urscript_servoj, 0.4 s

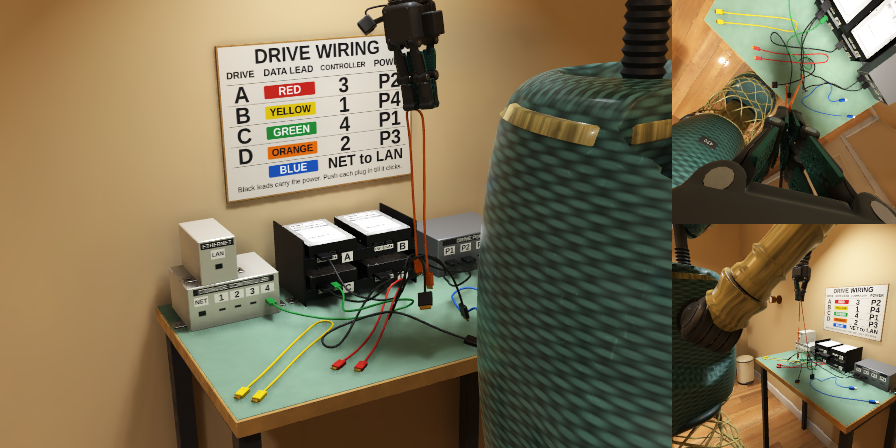R joints 146 34 61 116 -41 -86 40, 527 -80 420, -13 -6 -99, 41 -91 0, 3. Torso joints 596. Base. Camera -493 692 619, 82 -49 -30, -52 -85 -3
servoj([2.5542, 0.5992, 1.0619, 2.0198, -0.7173, -1.5047, 0.7003])
rq_move(248)
set_torso([0.596])
set_base([0.000, 0.000, 0.0000])

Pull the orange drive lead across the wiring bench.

servoj([2.6458, 0.6020, 0.9376, 2.0173, -0.6340, -1.4258, 1.1164])
rq_move(255)
set_base([0.000, 0.000, -0.0004])
